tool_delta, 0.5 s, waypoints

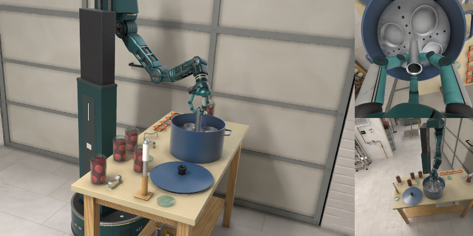R 150 566 1726, -1 100 0, -30 0 96, 22, tips 0 -19 151, 17 10 151, -17 10 151. Base. Camera 793, 2 33 94, 100 -7 0

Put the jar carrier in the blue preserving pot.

R499501583500500500485t500528482i467481473m533481473 B500500500
